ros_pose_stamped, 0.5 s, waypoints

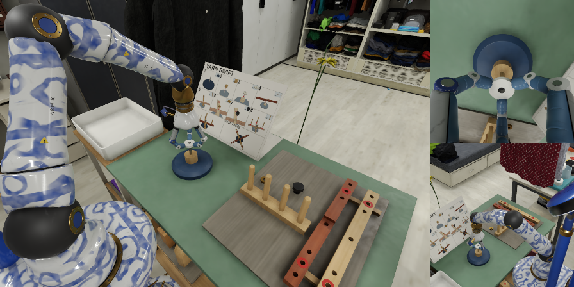R 489 136 922, -2 -1 -100, 98 -21 -2, 34, tips 0 -26 132, 21 12 132, -21 12 132. Base. Camera 127 -372 1419, 54 56 -63, 70 -72 -4
pose: {position: {x: 0.4887, y: 0.1361, z: 0.9224}, orientation: {x: -0.778, y: -0.628, z: 0.009, w: 0.004}}
gripper: {position: 0.0341}
thumb: {thumb_x: 0.0000, thumb_y: -0.0260, thumb_z: 0.1322}
index: {index_x: 0.0212, index_y: 0.0124, index_z: 0.1317}
middle: {middle_x: -0.0214, middle_y: 0.0121, middle_z: 0.1318}
base: {forward: 0.0000, left: 0.0000, turn_left: 0.000}

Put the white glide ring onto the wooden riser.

pose: {position: {x: 0.4889, y: 0.1363, z: 0.8815}, orientation: {x: -0.779, y: -0.627, z: 0.009, w: 0.003}}
gripper: {position: 0.0192}
thumb: {thumb_x: 0.0000, thumb_y: -0.0217, thumb_z: 0.1304}
index: {index_x: 0.0155, index_y: 0.0093, index_z: 0.1288}
middle: {middle_x: -0.0151, middle_y: 0.0089, middle_z: 0.1288}
base: {forward: 0.0005, left: 0.0002, turn_left: 0.000}
